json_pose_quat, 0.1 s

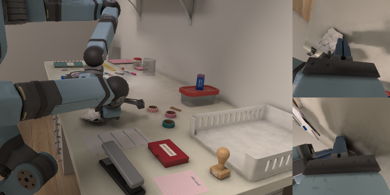R 523 198 15, -47 50 -72, 49 -53 -69, 0. L 464 200 40, 16 -39 -91, 21 91 -35, 1. Camera 905 -485 341, -31 90 -32, 94 34 6
{"right": {"position": [0.523, 0.198, 0.015], "rotation": [0.344, -0.864, -0.339, 0.138], "gripper": 0.000}, "left": {"position": [0.464, 0.200, 0.040], "rotation": [0.098, 0.086, 0.973, -0.191], "gripper": 0.001}}

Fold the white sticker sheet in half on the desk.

{"right": {"position": [0.523, 0.197, 0.007], "rotation": [0.342, -0.866, -0.339, 0.137]}, "left": {"position": [0.460, 0.193, 0.048], "rotation": [0.131, 0.099, 0.978, -0.131], "gripper": 0.000}}
